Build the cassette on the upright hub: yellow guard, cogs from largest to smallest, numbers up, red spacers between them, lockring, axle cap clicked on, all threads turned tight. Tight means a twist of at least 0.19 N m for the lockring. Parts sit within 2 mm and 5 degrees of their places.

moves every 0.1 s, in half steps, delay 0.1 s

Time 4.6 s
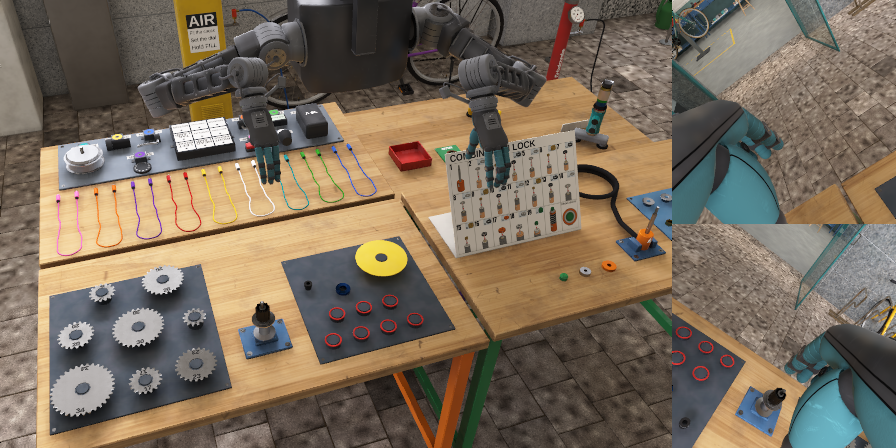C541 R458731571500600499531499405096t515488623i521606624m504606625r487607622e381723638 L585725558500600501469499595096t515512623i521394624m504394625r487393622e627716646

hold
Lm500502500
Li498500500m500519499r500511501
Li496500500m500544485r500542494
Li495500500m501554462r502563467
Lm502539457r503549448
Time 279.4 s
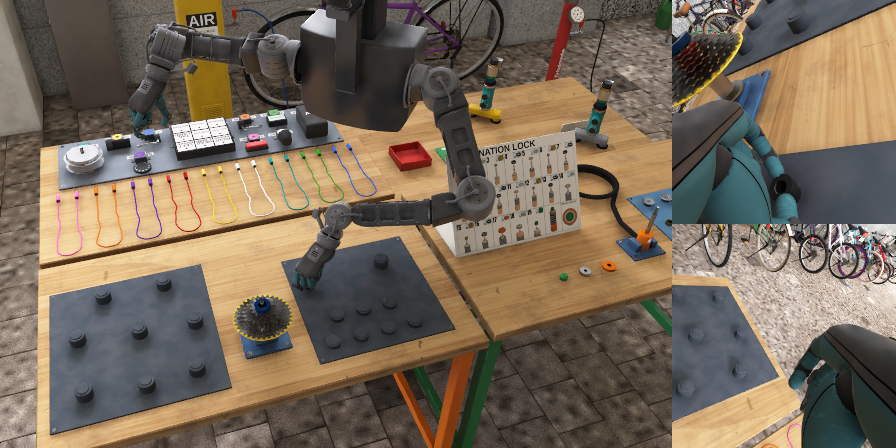C541 R381729605500600500440500420038t515511614i515583614m506544574r490540566e376717706 L483822557500600500567500575007t518469606i518437608m506457566r490459558e589757572

L500468500
L500476500m500499498r500499499
hold
hold
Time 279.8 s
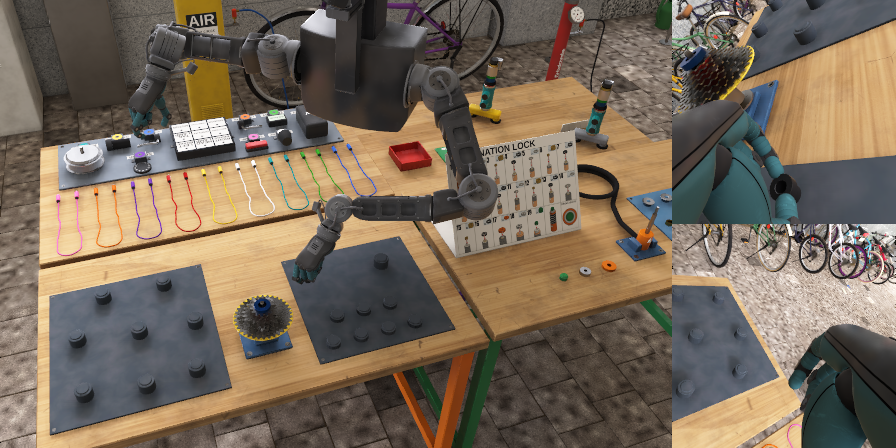C541 R381729605500600500440500420038t515511614i515583614m506544574r490540566e376717706 L483817557500600500567500575008t518469606i518437608m506456563r490458557e590756571

hold
L491490486e491488491
L482478470
L471460448
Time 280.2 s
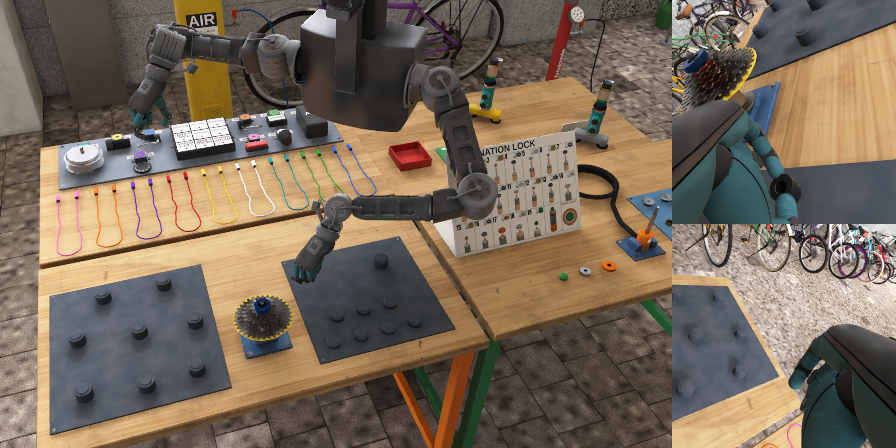C541 R381730605500600500440500420038t515511614i515583614m506544574r490540566e376717706 L481815555500600500567500574008t518469606i518437608m506456563r490458556e588754570

L465450438502500501500
L459442428
L457440423503500499500
L453438421e448462479
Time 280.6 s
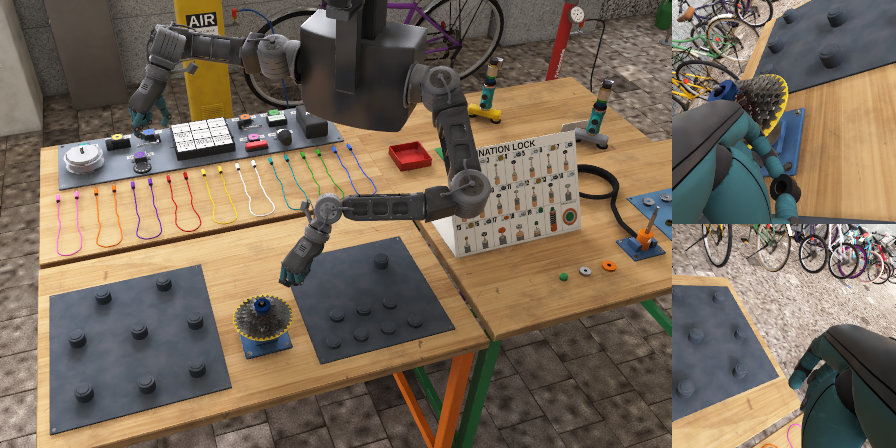C541 R381729605500600500440500420038t515511614i515583614m506544574r490540566e376717706 L473804540500600501567499574008t518469606i518437608m506456563r490458556e580749566

L453436421e447458481
L455438422
L457442423502500501500
L457452423
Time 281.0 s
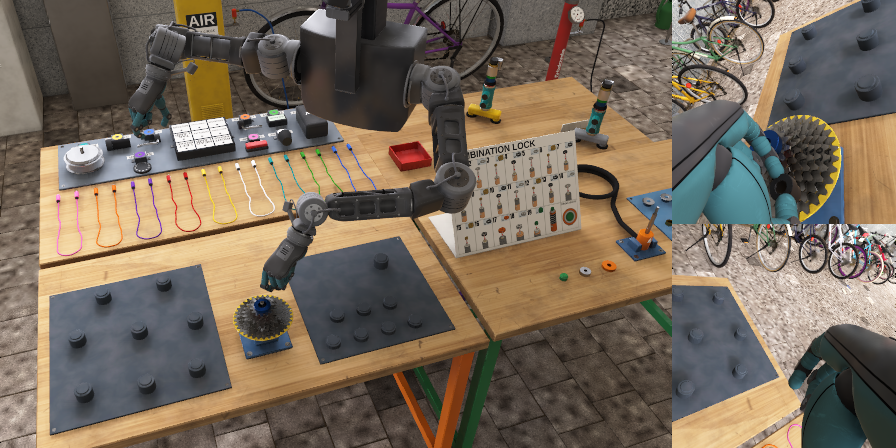C541 R381729605500600500440500420038t515511614i515583614m506544574r490540566e376716706 L463791524500600502567498574008t518469606i518437608m506456563r490458556e568741563

L459468428
L471496448
L485518472
L496520491
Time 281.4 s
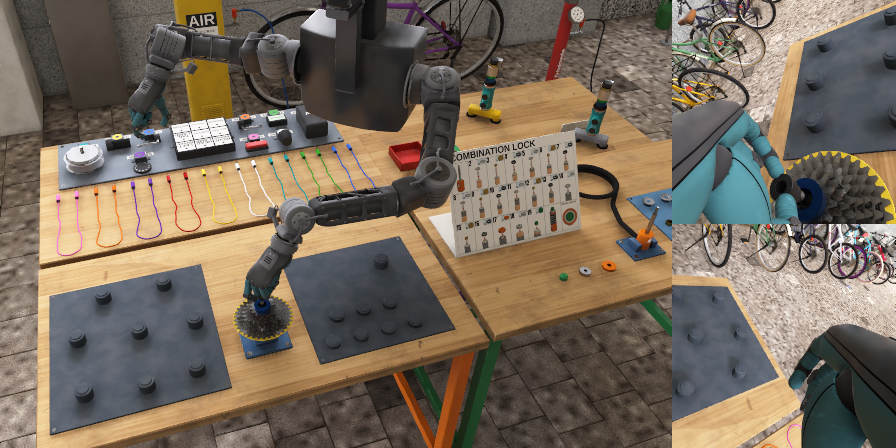C541 R381729605500600500440500420038t515511614i515583614m506544574r490540566e376716706 L457789513500600503567498574008t518469606i518437608m506456563r490458556e558739564

L499508497500500500500
hold
hold
L499508502
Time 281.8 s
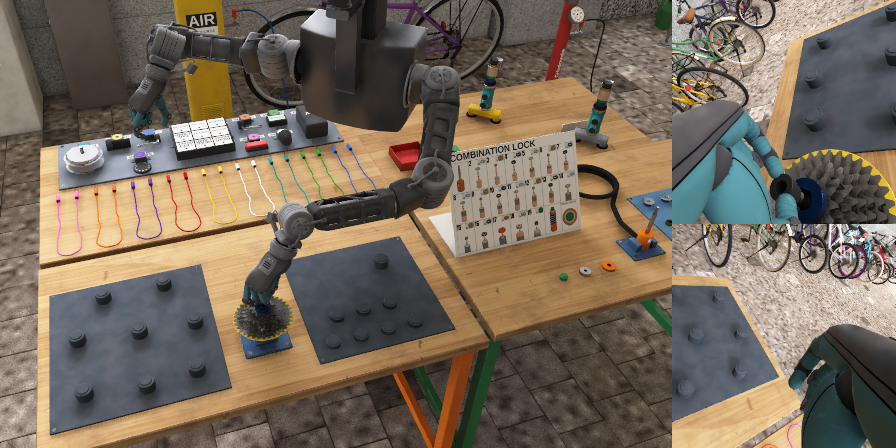C541 R381729605500600500440500420038t515511614i515583614m506544574r490540566e376716706 L457790513500600503567498574008t518469606i518437608m506456563r490458556e557740564

L498516504501498503500
L498522504
L502522501
L500520500
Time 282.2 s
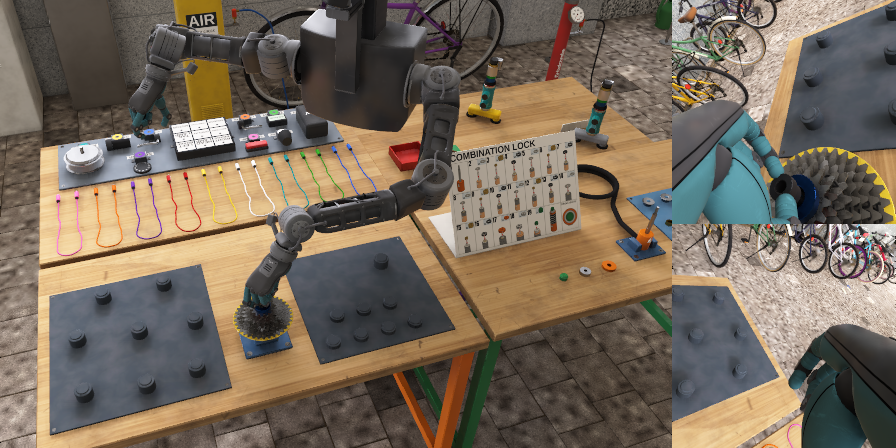C541 R381729605500600500440500420038t515511614i515583614m506544574r490540566e376716706 L456794513499600503566498575008t518469606i518437608m506456563r490458556e557741564

L500514500t500493497i501507497m500499500r500499499
Lt500498499i500502499m500499500r500499500
Lt500501500i500499500m500501500r500501500
Lt500504501i500497500m500501500r500501501
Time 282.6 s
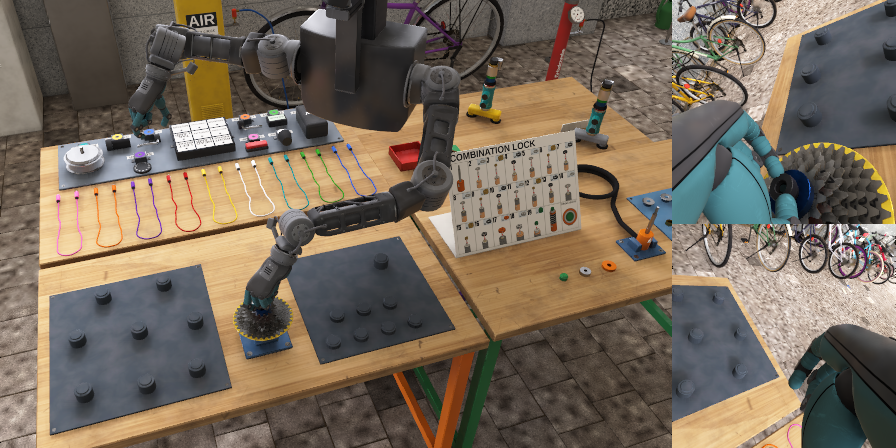C541 R381729605500600500440500420038t515511614i515583614m506544574r490540566e376716706 L456795513499600503566498575009t518470606i518437608m506455563r490457556e557742565

L500498500t499506501i499495500
L500488500496500500500t499506501i499494500m500501505r500501504
L496480503492500498500t500496499i500504500m500501512r500502509
L497484501i501505500
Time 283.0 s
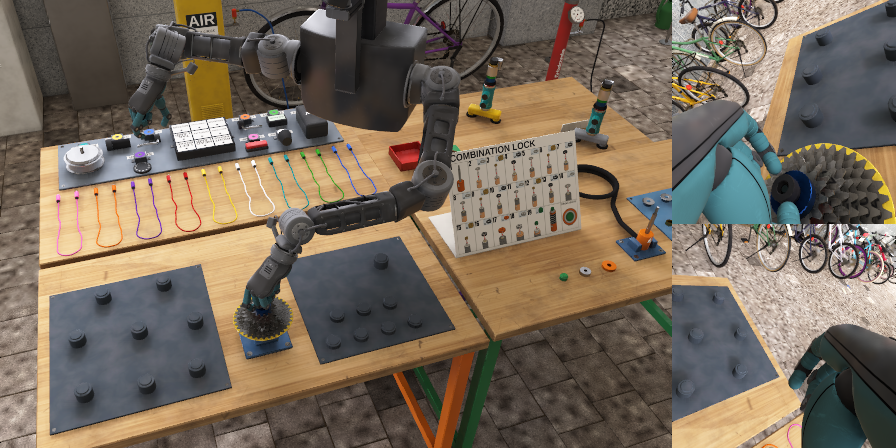C541 R381729605500600500440500420038t515511614i515583614m506544574r490540566e376716706 L456793513499600500566500575015t517475607i517432608m507457569r490459561e557742564

L499492502i501505500
L500496500t500497500i500505500r500500502
Lt500499500i500505500m500499500
L500500500t500499500i500505500
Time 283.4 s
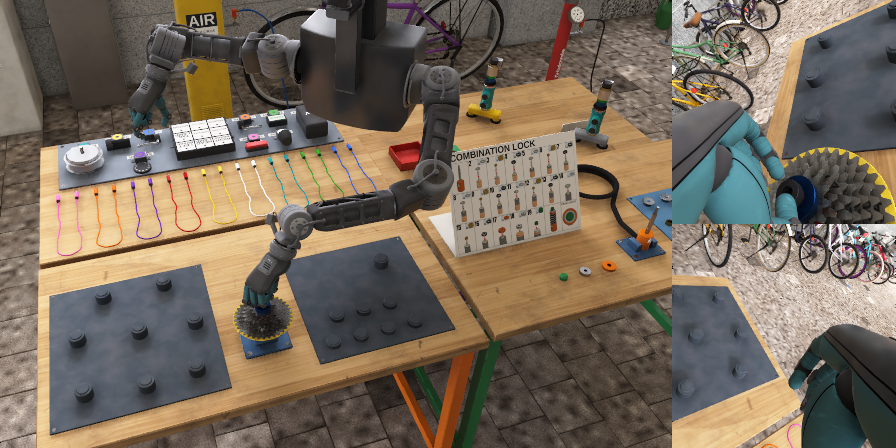C541 R381729605500600500440500420038t515511614i515583614m506544574r490540566e376716706 L456792513500600500566500575005t517468606i518440608m507457574r490460566e557741564

Lt500497500i500505500
Lt500496500i500505500
L500502500t500496500i500505500
Lt500497500i501505500e501494498
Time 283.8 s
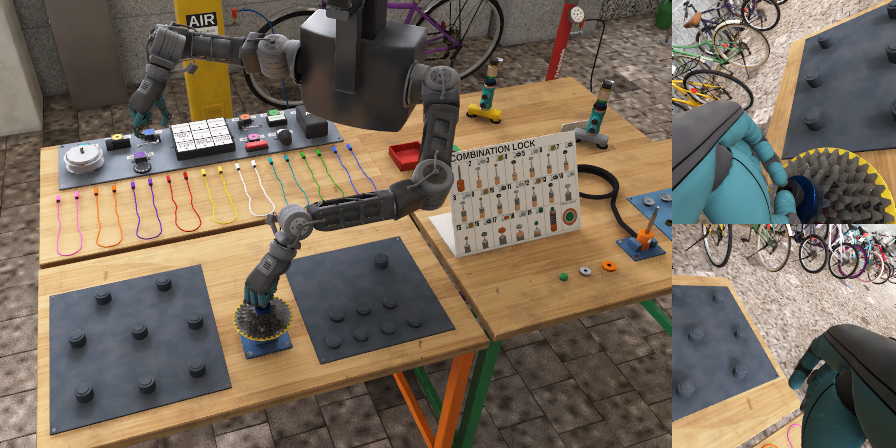C541 R381729605500600500440500420038t515511614i515583614m506544574r490540566e376716706 L456792513500600500566500575000t517465607i519446608m507456574r490460566e557741564

L500504500t500497500
Lt500497500
L500504500t500496500
Lt500495500
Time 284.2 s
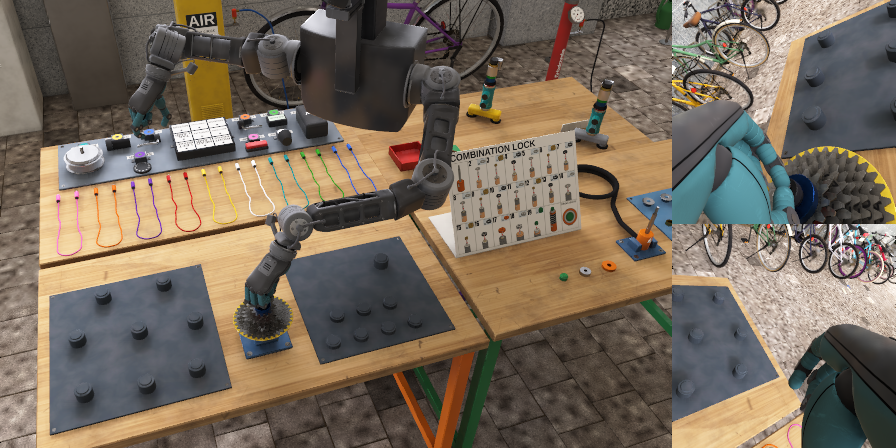C541 R381729605500600500440500420038t515511614i515583614m506544574r490540566e376717706 L456793513500600500566500575000t517462607i519449608m507456574r490460566e557741564

Lt500500499i500501499
Lt500498498i500503498m500500499r500500499
Lt501498498m500500497r500500497
Lm500500497
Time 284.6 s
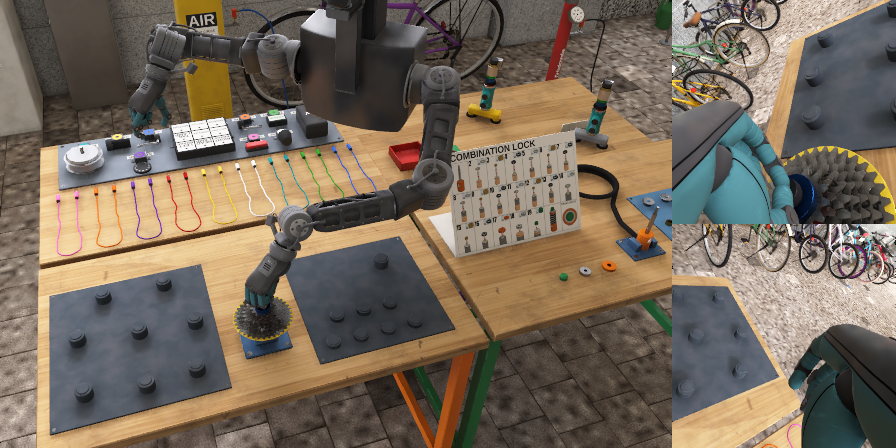C541 R381729605500600500440500420038t515511614i515583614m506544574r490540566e376717706 L456793513500600500566500575000t517461606i519449608m507456573r490460565e557741564

L500506500m500500497r500500497
L500512500m500500497r500499498
L500516500r500499498
L502520501t501494498i501504498
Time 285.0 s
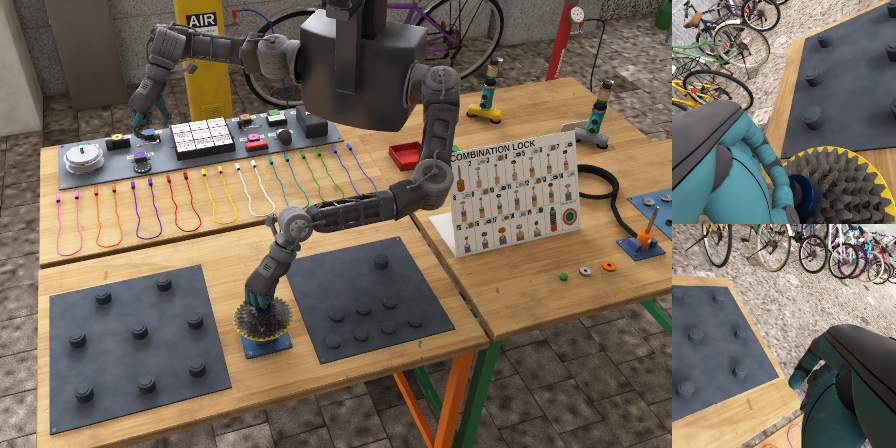C541 R381729604500600500440500420038t515511614i515583614m506544574r490540566e376716706 L456793513499600500566501575000t518461606i520450607m507456569r490459562e557741564

L501524503t501491496i501507496m500500498r500499498
L503526504t501490496m500500497r500499497
L504528505m500500497
L506528505i500507497m500500497r500499497
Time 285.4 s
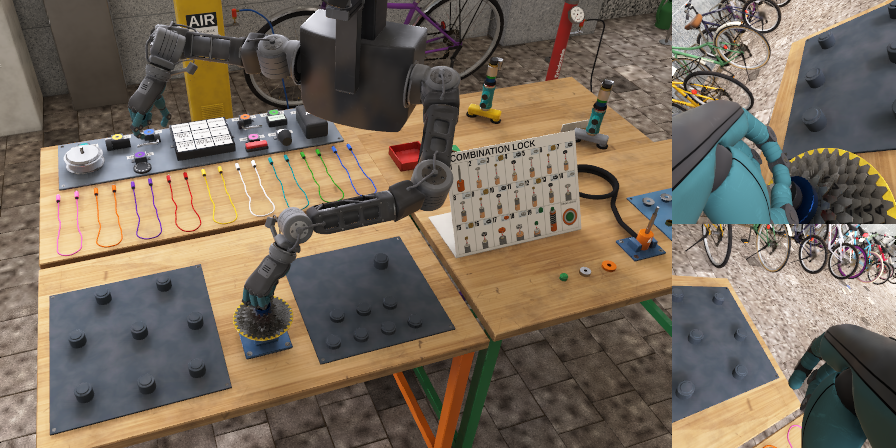C541 R381729604500600500440500420038t515511614i515583614m506544574r490540566e376716706 L455794513499600499566501575000t517460605i521451606m507456566r490458559e557741564

L506528505m500500497
Lm500499498r500499498
hold
hold
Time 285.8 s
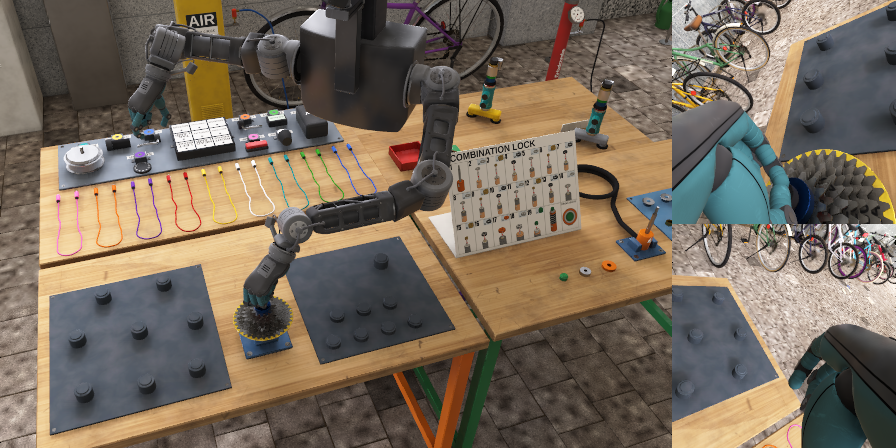C541 R381729604500600500440500420038t515511614i515583614m506544574r490540566e376716706 L455794513498600499567502575000t516460605i520450606m507455563r490457556e557742564

L508524502t502493498i501504498
L508518502t501503502i499493501m500501504r500502504
L508504502t500516502i497480502m500503506r500502507
L508484502t500520503i497477502m499499508r500500507
L510452507t500520503i497479502m499500506r500501506
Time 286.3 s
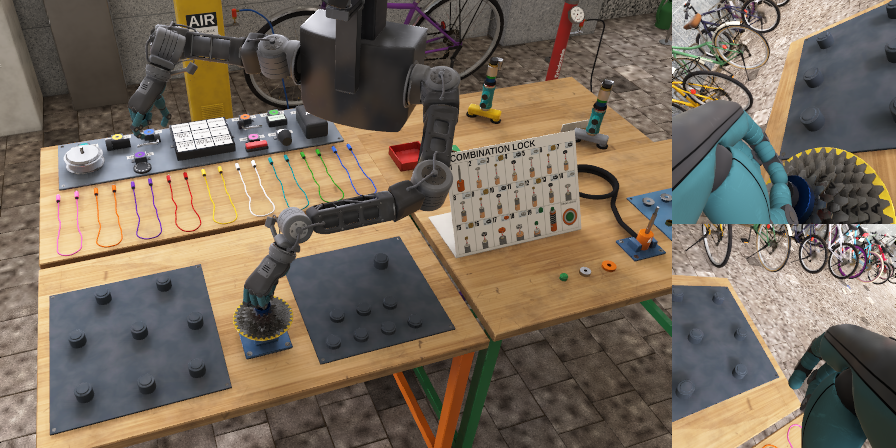C541 R381729605500600500440500420038t515511614i515583614m506544574r490540566e376717706 L456794513500600500566500575005t517468606i518438607m507457568r490459561e557741564

L513426514t500510501i499491500m500500505
L524416526t500503499i500498500
L536420539m500500501e549466488
L542430545i500501500
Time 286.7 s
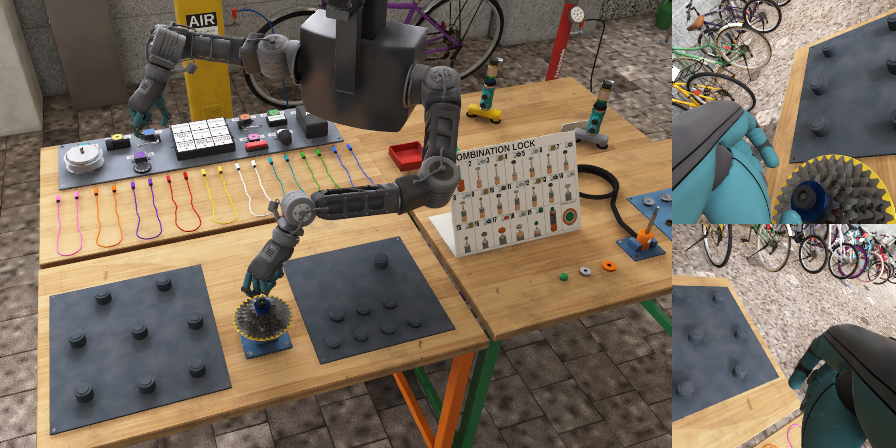C541 R381729604500600500440500420038t515511614i515583614m506544574r490540566e376716706 L460779517500600500566501575026t517482607i517424608m506457574r490460566e565735562

L538440543
L530454534
L521468525
L511484513
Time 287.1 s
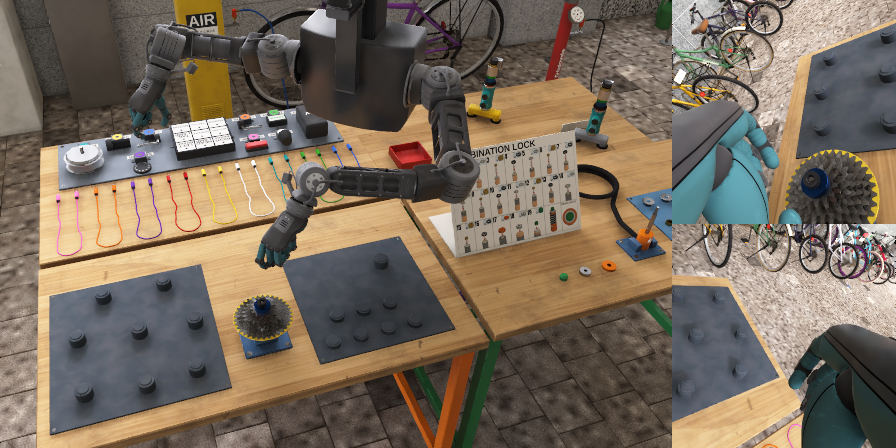C541 R381729605500600500440500420038t515511614i515583614m506544574r490540566e376716706 L467768525500600499566501575025t517481606i516425608m506457574r490460566e573732561

hold
hold
hold
hold
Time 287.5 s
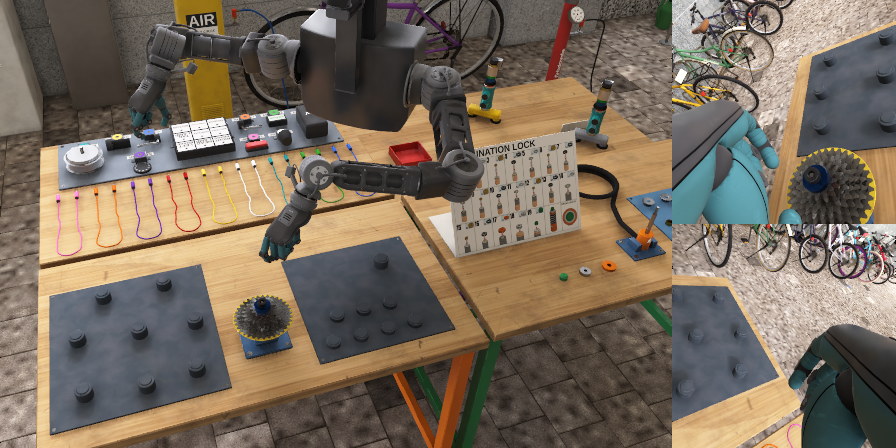C541 R381729605500600500440500420038t515511614i515583614m506544574r490540566e376716706 L468766526500600500566500575025t517481606i516425608m506457574r490460566e573732561

hold
hold
hold
hold
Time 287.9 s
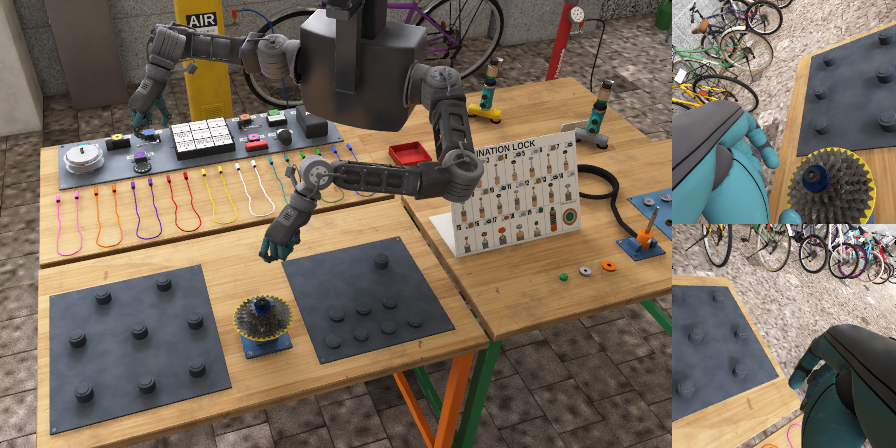C541 R381729605500600500440500420038t515511614i515583614m506544574r490540566e376716706 L468766526500600500566500575025t517481606i516425608m506457574r490460566e573732561

hold
hold
hold
hold
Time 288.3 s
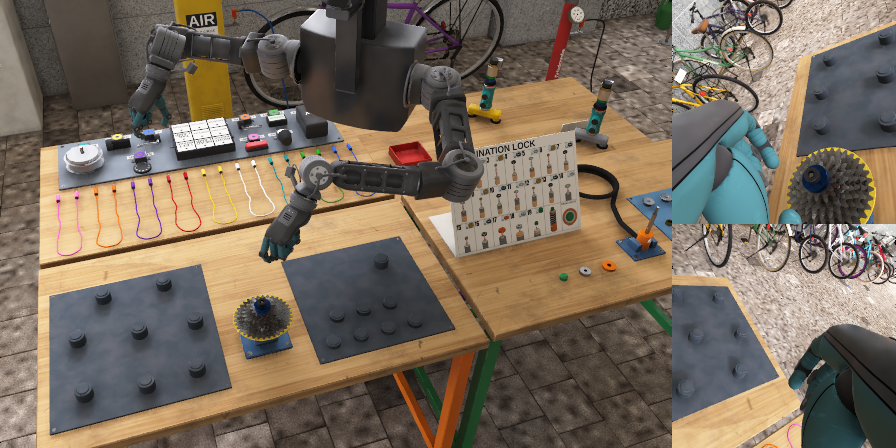C541 R381729605500600500440500420038t515511614i515583614m506544574r490540566e376716706 L468766526500600500566500575025t517481606i516425608m506457574r490460566e573732561

done
